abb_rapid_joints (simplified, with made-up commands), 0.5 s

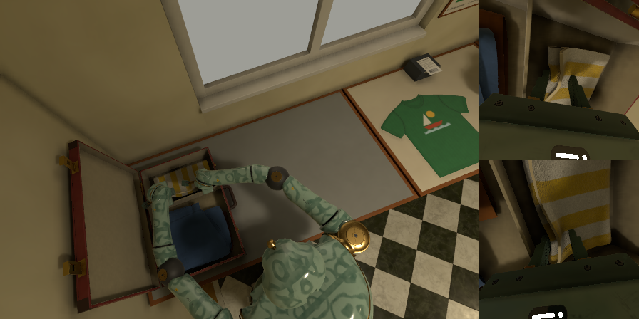R joints 112 -4 -103 52 -118 81 -38, 709 31 36, 35 4 -94, 90 -29 32, 36. L joints 97 19 -65 52 88 -97 -48, 771 199 41, 34 0 -94, 90 -30 33, 36. Torso joints 143. Base. Camera 267 54 1110, 36 -20 -91, -62 -78 -7
T_ROB_R: MoveAbsJ [112.4,-3.6,-103.3,52.0,-118.3,80.6,-37.8], v10, fine, tool0;
T_ROB_R: g_MoveTo 36.1;
T_ROB_L: MoveAbsJ [96.7,18.7,-65.2,52.3,87.8,-97.1,-48.5], v10, fine, tool0;
T_ROB_L: g_MoveTo 36.2;
Set_torso [143.3];
Set_base [0.0,0.0,0.0];

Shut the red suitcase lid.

T_ROB_R: MoveAbsJ [117.4,-2.1,-103.0,57.9,-118.4,83.8,-35.4], v100, fine, tool0;
T_ROB_L: MoveAbsJ [98.7,22.3,-64.0,59.9,91.4,-102.6,-43.1], v100, fine, tool0;
